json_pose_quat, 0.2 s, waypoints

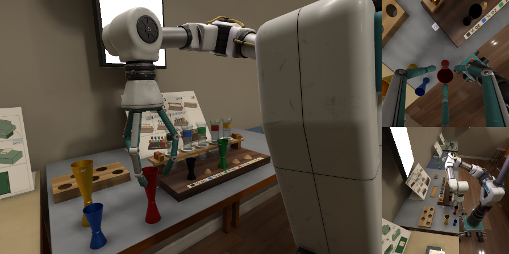R 358 88 115, 0 0 -100, -98 -18 0, 57, tips 0 -35 200, 30 17 199, -30 17 199. Base. Camera -12 303 308, 71 -67 -21, -69 -72 -3
{"arm": {"position": [0.358, 0.088, 0.115], "rotation": [0.002, 0.767, -0.641, 0.000], "gripper": 0.057, "thumb": [0.000, -0.035, 0.200], "index": [0.030, 0.017, 0.199], "middle": [-0.030, 0.017, 0.199]}, "base": [0.000, 0.000, 0.000]}

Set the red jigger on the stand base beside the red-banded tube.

{"arm": {"gripper": 0.040, "thumb": [0.000, -0.023, 0.199], "index": [0.021, 0.012, 0.199], "middle": [-0.021, 0.012, 0.199]}}
